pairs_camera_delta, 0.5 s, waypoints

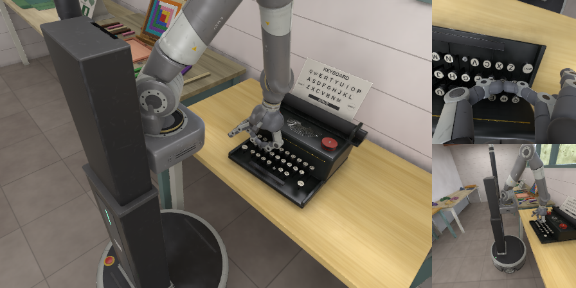R 166 5 1066, -7 73 68, -79 -46 41, 0, tips 0 -13 158, 30 115 164, 0 8 160, -30 115 164. Base. Camera 784, 5 -74 -67

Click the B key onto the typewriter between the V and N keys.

position x=-3 y=-111 z=-56 rotation rx=+0.4 ry=+1.0 rz=+0.7 grip=+35 thumb thumb_x=+0 thumb_y=-18 thumb_z=+1 index index_x=+0 index_y=+9 index_z=-7 middle middle_x=+0 middle_y=+20 middle_z=+0 ring ring_x=+0 ring_y=+9 ring_z=-7 | base forward=+0 left=+0 turn_left=+0.0
